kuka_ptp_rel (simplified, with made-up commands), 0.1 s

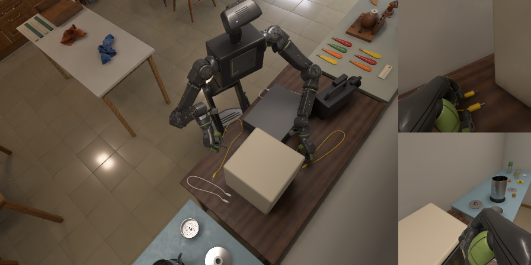R joints 19 48 14 131 45 -93 81, 468 -336 350, 50 49 -71, 71 -71 0, 0, tips 21 44 81, 17 47 124, 6 44 74, -10 40 66, -22 39 60. L joints 55 27 -85 72 12 -34 100, 625 82 20, 23 -39 -89, -97 -17 -17, 12, tips 18 -28 106, 18 -66 108, 6 -44 74, -10 -40 66, -21 -39 60. Torso joints 465. Base. Camera 965 -553 1501, -48 11 -87, 45 88 -14

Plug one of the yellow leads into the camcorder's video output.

L: PTP_REL {A1 0.00, A2 -0.38, A3 -0.09, A4 -0.45, A5 0.14, A6 0.36, A7 -0.25}
